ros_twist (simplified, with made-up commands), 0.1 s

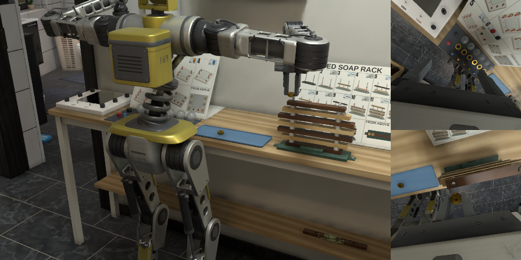R 260 -383 222, 0 0 -100, 0 -100 0, 25. L 320 380 315, 0 0 -100, 48 -88 0, 110. Base. Camera -1189 -851 670, 80 47 -36, 50 -87 -4

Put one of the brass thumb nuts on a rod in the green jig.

right_twist: {linear: {x: 0.061, y: -0.001, z: -0.011}, angular: {x: 0.00, y: 0.00, z: 0.00}}
right_gripper: {position: 0.019}
left_twist: {linear: {x: 0.000, y: 0.000, z: 0.000}, angular: {x: 0.00, y: 0.00, z: 0.00}}
left_gripper: {position: 0.110}
cmd_vel: {linear: {x: 0.000, y: 0.000}, angular: {z: 0.00}}
